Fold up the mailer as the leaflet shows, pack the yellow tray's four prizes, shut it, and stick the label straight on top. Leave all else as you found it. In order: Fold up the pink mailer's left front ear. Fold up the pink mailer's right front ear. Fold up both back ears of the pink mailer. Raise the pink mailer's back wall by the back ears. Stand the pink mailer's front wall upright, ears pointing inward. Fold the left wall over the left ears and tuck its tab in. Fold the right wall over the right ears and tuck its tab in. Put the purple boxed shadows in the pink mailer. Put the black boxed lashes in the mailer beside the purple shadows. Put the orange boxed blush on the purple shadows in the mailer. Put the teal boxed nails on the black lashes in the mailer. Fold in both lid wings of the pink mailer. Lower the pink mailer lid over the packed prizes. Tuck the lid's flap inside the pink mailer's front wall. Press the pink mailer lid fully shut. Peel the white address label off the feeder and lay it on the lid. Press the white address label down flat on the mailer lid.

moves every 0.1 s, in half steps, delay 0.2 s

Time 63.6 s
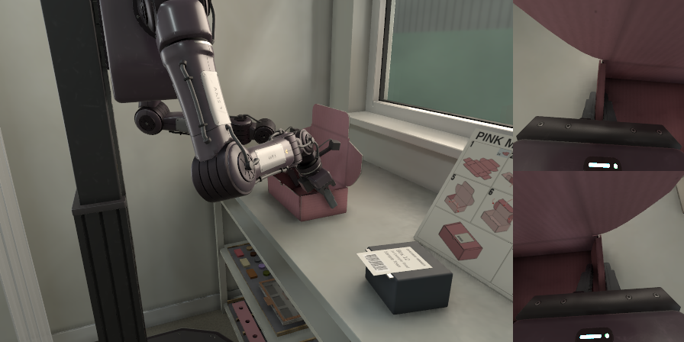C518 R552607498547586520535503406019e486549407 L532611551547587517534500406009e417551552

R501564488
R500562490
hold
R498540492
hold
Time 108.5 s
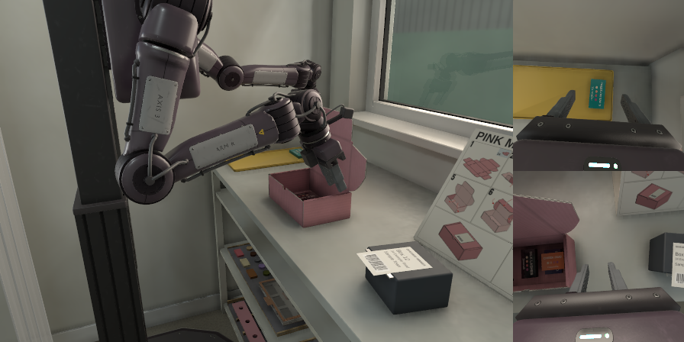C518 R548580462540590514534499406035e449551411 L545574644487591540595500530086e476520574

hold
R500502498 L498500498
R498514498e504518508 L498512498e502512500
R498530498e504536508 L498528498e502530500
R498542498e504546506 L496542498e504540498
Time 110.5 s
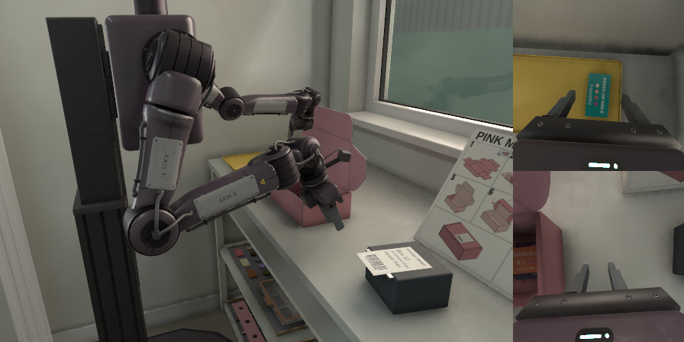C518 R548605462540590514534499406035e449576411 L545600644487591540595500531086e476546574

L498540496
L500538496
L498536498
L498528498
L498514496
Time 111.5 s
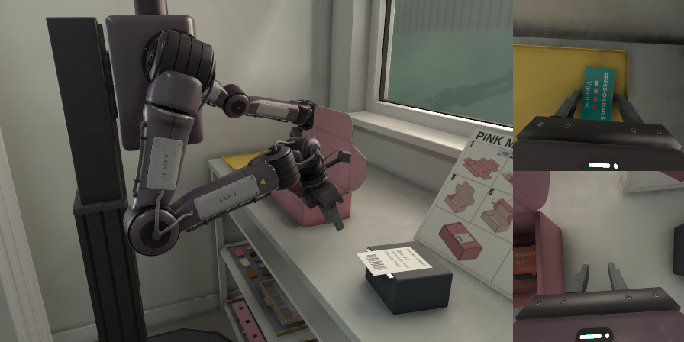C518 R548605462540590514534499406035e449576411 L545612644487591540595500530070e480543572

L494496494
hold
hold
hold
L498496496500502498497
hold
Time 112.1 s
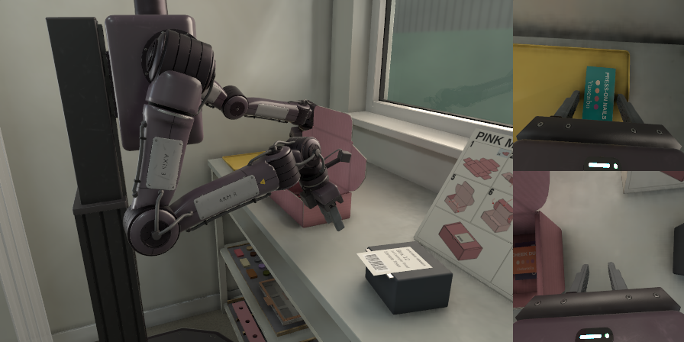C518 R548605462540590514534499406035e449576411 L545612644487591540595500530070e479544572

L496498498500500500500
hold
L498498496500500500497
hold
L496496496500500500497
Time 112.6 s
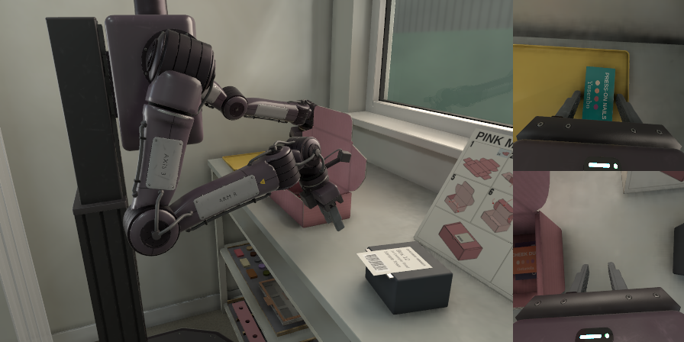C518 R548605462540590514534499406035e449576411 L545612644488591540596500529067e479545572

L496496498
L496498498502500500497
hold
L496496498500500500497
L498496498
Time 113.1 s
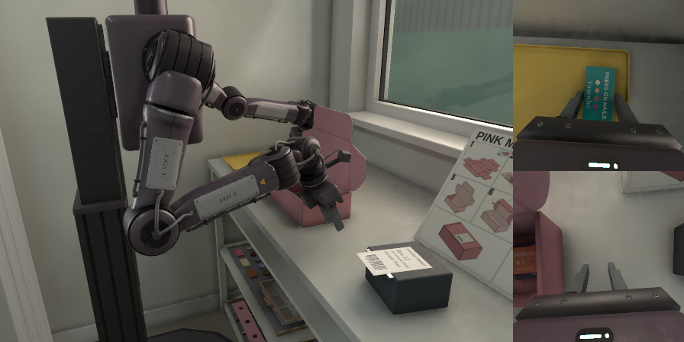C518 R548605462540590514534499406035e449576411 L545612644488591541596500529058e479545572

L498496498500500500497
hold
L496490496500500500497
L496472496
L490450494500500500497
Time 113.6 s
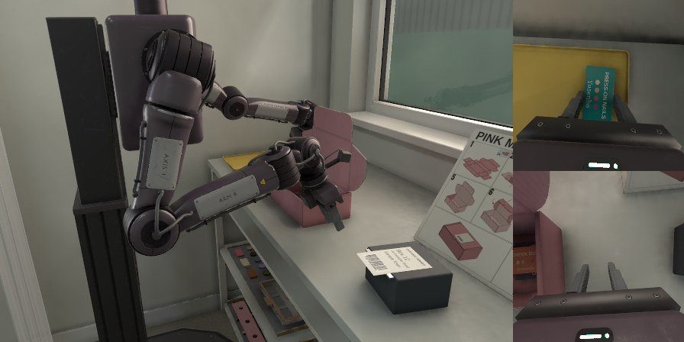C518 R548605462540590514534499406035e449576411 L545612644488591540596500529054e479545572

L475430481500504500500
L456430462500508500500
L439454443500512500500
L427476432500514500500
L423486430500514502500
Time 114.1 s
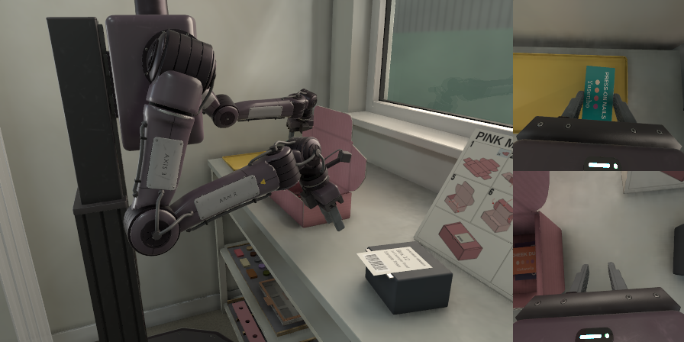C518 R548605462540590514534499406035e449576411 L540599640489591541596500526054e468553574

L423486430500514502500
L425488428500514500500
L425488428500514500500
L423488430500514502500
L427486426500516502500e419494510
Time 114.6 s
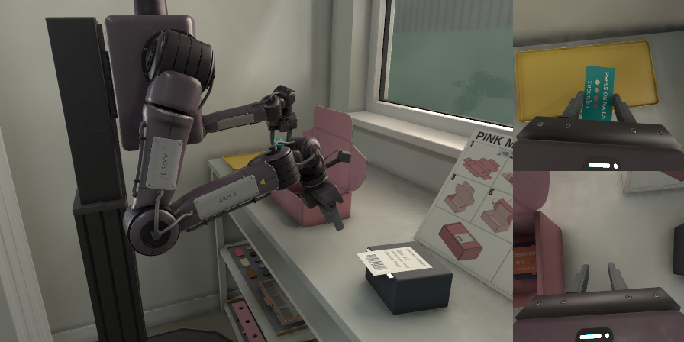C518 R548605462540590514534499406035e449576411 L521594621496591542599499512054e441565576

L442488419500520502500
L464490410500524502500
L493492404500530502500
L513492398500534500500
L525492397500534500500
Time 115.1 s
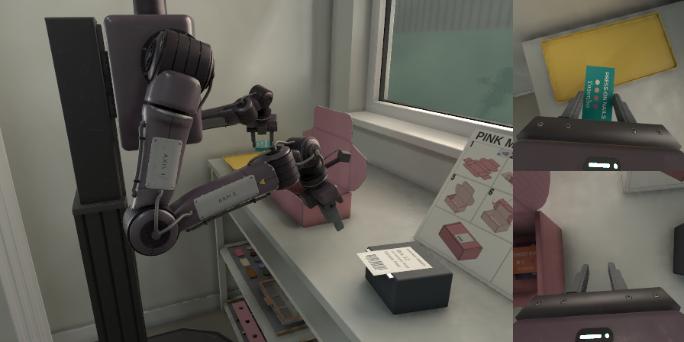C518 R547605462540590514534499406035e449576411 L505591600503591542600500494054e420564578

L527492397500534500500
L527494399500534500500
L529494397500536500500
L529492397498536500500
L529494397498536500500
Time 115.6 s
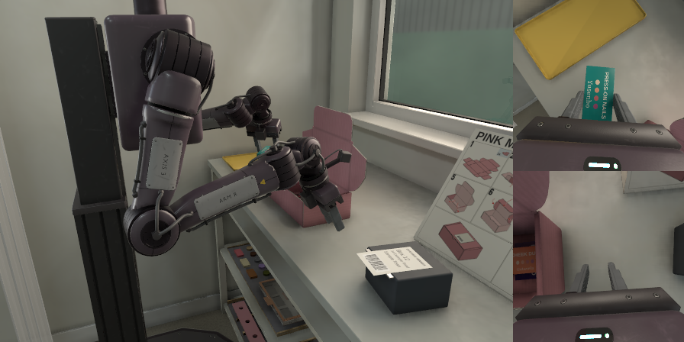C518 R548605462540590514534499406035e450576411 L511589572516590540593500463054e422564578

L533496397500540500500
L539496400500544500500
L545498402498550500500
L549500406498550500500
L542502418500546498500
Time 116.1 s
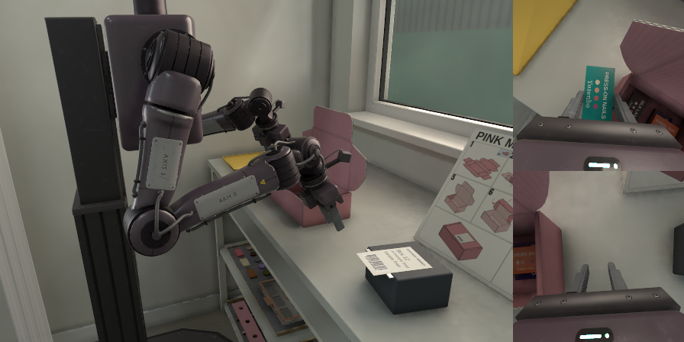C518 R548605462540590514534499406035e450576411 L520588544529590532573501431054e433568573

L535502432500540498500
L529502445498532500500
L520500461498522500500
L509498480500512500500
hold
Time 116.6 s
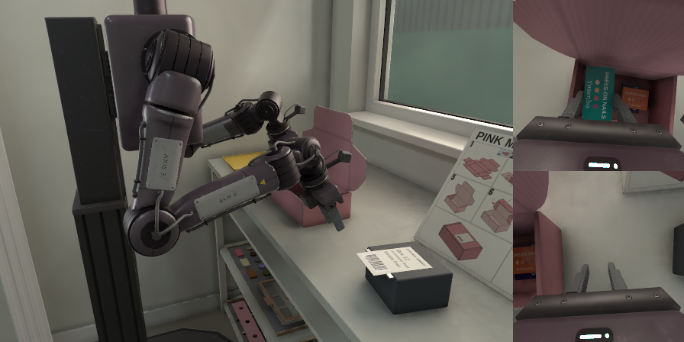C518 R548605462540590514534499406035e450576411 L531589524539591517540500408054e441574560

hold
hold
hold
L498500502
L498500504
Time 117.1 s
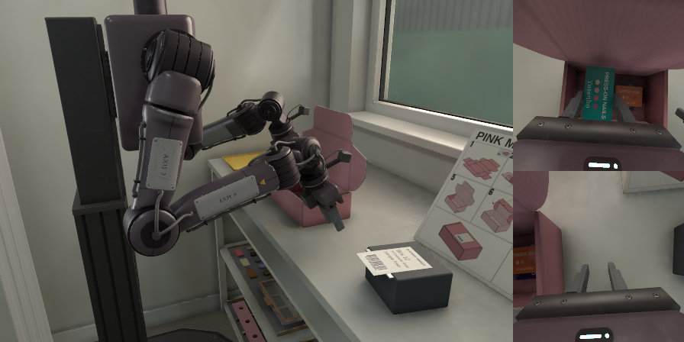C518 R548605462540590514534499406035e450576411 L532589521539591515535500406054e441575557

hold
L498500500
hold
hold
L498520500
L498542502
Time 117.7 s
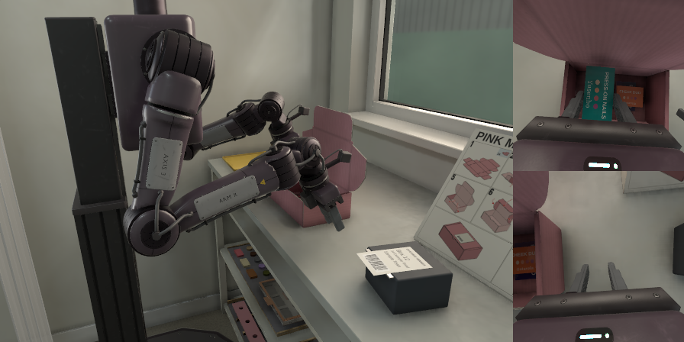C518 R548605462540590514534500406035e450576411 L532589522539591515535500406054e441575557

L498558502
L500562502
L498558500
L498548500
L498534500
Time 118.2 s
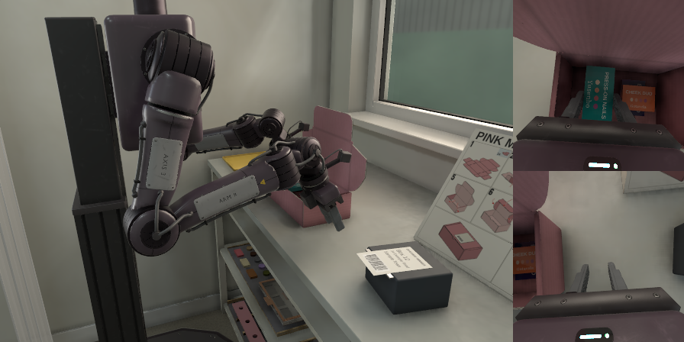C518 R548605462540590514534499406035e450576411 L533602522539591515535500406054e437575558

L498522500
L498510498
hold
hold
L498500500500500500512
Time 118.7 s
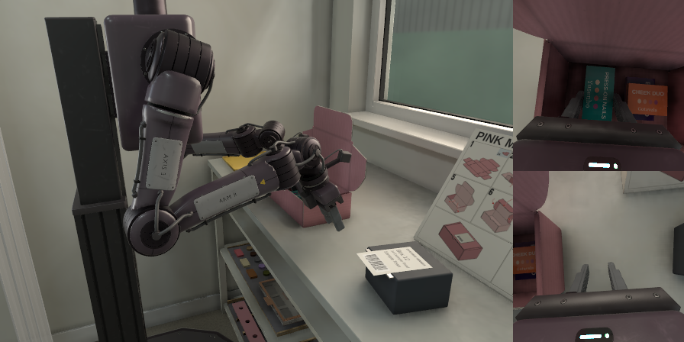C518 R548605462540590514534500406035e450576411 L532609522540591515535500406054e434576558

hold
hold
hold
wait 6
R498494500 L498494500
R498484500e502486506 L498484500e500486498
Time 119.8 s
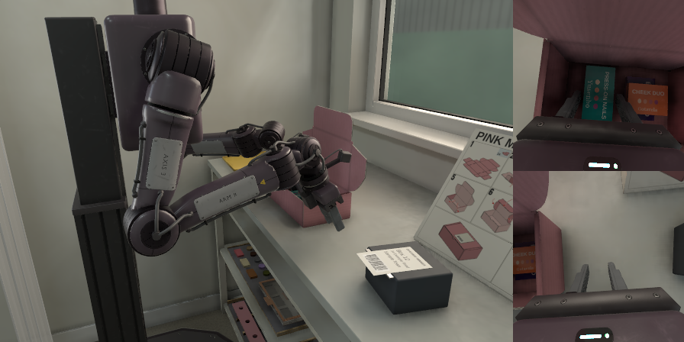C518 R548605462540590514534500406035e450576411 L532610522539591515535500406066e434576558

R498472500e502472502 L498472500e500472498
R498464500e502462500 L498464500e500462498
R498458500e500460504 L498456500e502460498
R500448500e500460510 L498448500e504458498
R498448500e502460508 L498448498e502460498
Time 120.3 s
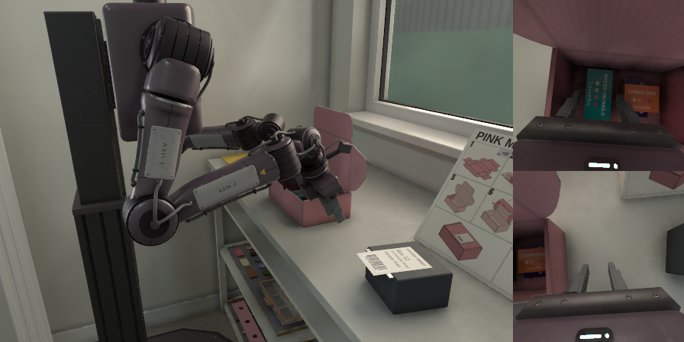C518 R548598462540590514534500406035e450571412 L532603522539591515535500406066e434570558

R498454500e502460504 L500456498e500460498
R498458500e502460500 L500460500e500460498
R498460500e502460502 L498458500e500460498
R498458500e502460502 L498456500e500460498
R500458500e502460500 L498460500e500460498
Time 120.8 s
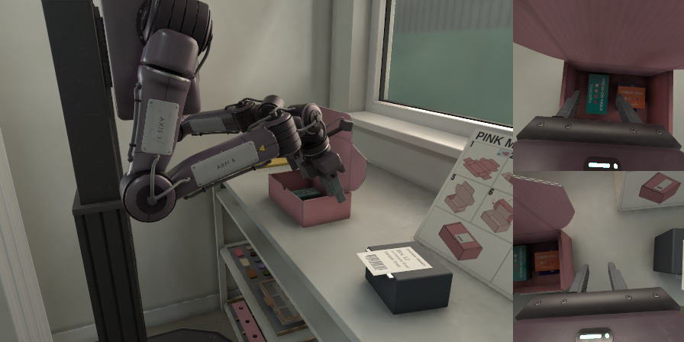C518 R548586462540590514534500406035e449560413 L533590522539591515535500406066e434559558

R498458500e502460502 L498460500e500460498
R498460500e500460500 L498460500e500460498
R498460500e502460500 L498458500e500460498
R498458500e502460502 L498458500e500460500
R498456500e502460502 L498456500e502460500
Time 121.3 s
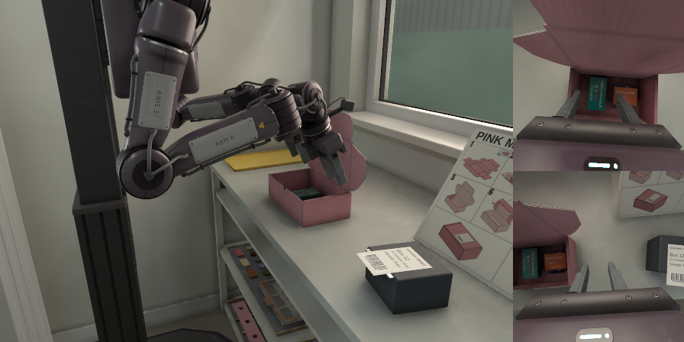C518 R548574462540590514534500406035e449549413 L533579522539591515535500406066e434548558

R498458500e502460502 L498458500e502460498
R498460500e502460500 L498460500e500460498
R498460500e502460500 L498460498e500460498
R498460500e500460500 L498460500e500460498
R498460500e500460502 L498458500e500460498
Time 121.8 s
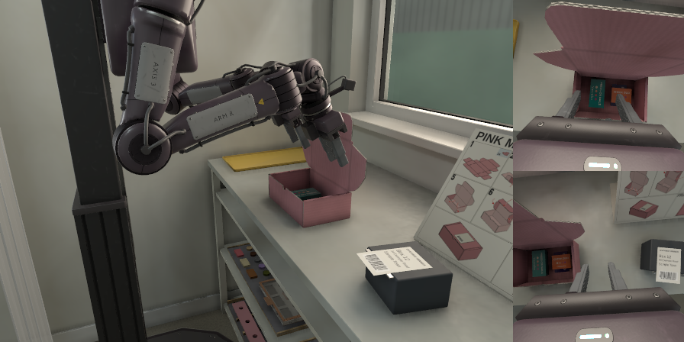C518 R548563462540590514534500406035e449538413 L533568522539591515535500406066e435536558

R498458500e502460502 L498458500e500460498
R498462500e502460498 L498462500e498460498
R498472500e502460492 L498472500e496462498
R496484500e502474494 L498484500e498476498
Re502492500
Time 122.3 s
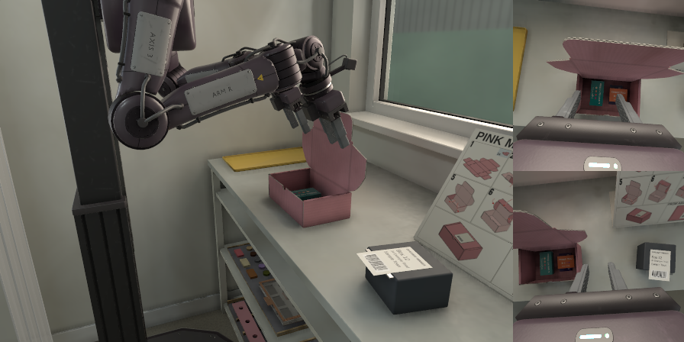C518 R548553462540590514534500406035e449526413 L533557522540591515535500406066e434525558

hold
hold
hold
R498498500
hold
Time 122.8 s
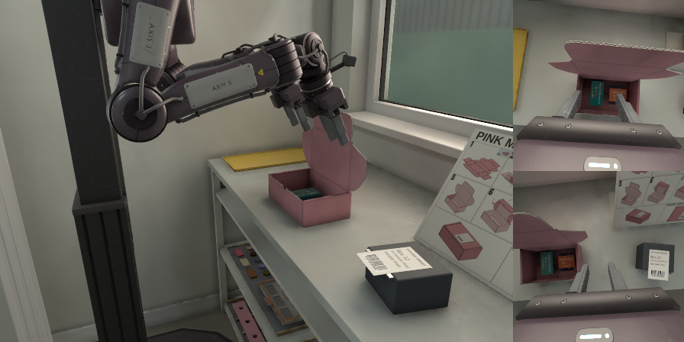C518 R548552462540590514534500406035e450523411 L533556522539591515535500406066e434522558

hold
Re498498498
hold
Re502500494
R498498500
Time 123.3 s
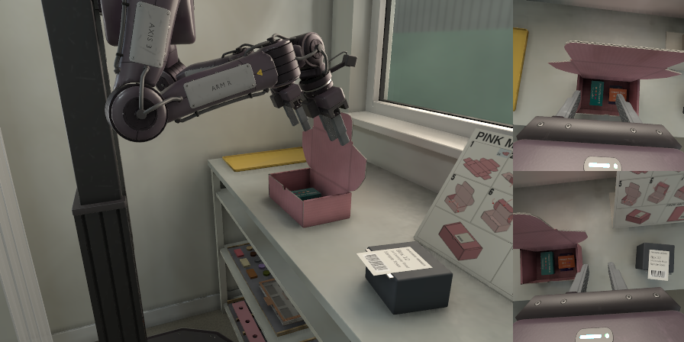C518 R548552462540590514534500406035e449523411 L533556522539591515535500406066e434522558

Re508502496
Re512502497
R498500502498496500540 L498498500500502500500
R499506512494484504500 L502500510502516504500
R503516526488470505500 L505502522504532508500
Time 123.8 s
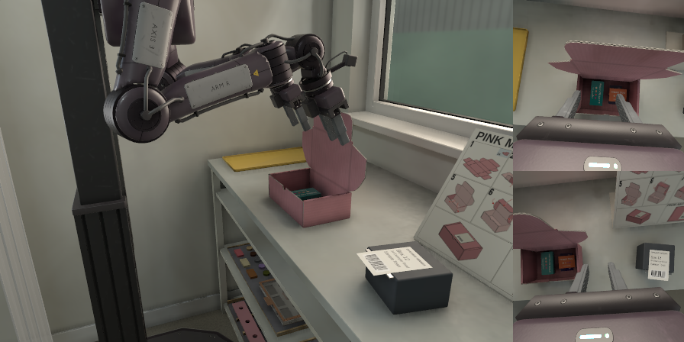C518 R548552462540590515535500406035e450523410 L533556522539591515535500406066e434522558

R508526542480452509500 L506504536505550512500
R512532551473436513500e564514543 L510506547507564516500
R518530551475430515500e563512555 L509508553507572518500
R522526547477428513500e559508563 L509508557507574518500
R526518539479426513500 L507508556509572518500
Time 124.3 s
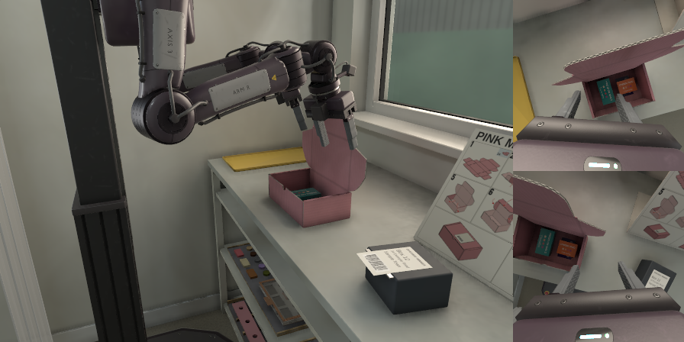C518 R550558472526596512570490430075e459526417 L535557531533594503492506400066e429526540

R531510529483426513500 L507504556509572518500
R535502520487426513500 L507504556509572518500e570488497
R539498514489428512500 L507504554507572516500e563488521
R538494508494436510500 L506502550507564516500e555488529
R532492504496446510500 L504502542507552512500e547488526
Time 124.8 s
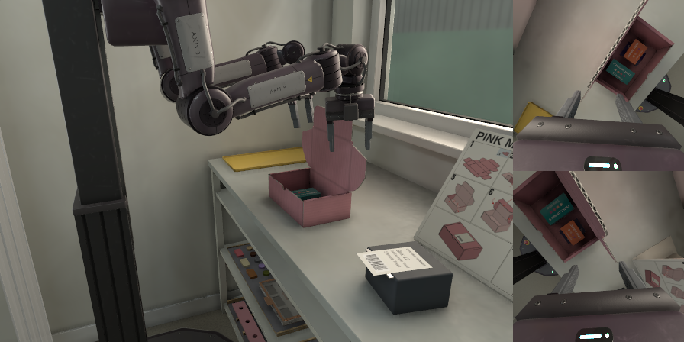C518 R559562481506600508600494494075e475526435 L538560546513599493429504429066e444525524

R524492501496458508500 L500502532506538510500
R516492499498470504500 L499500522504528506500
R506496498500486502500 L500498510502516502500
R500498498500496500500
hold
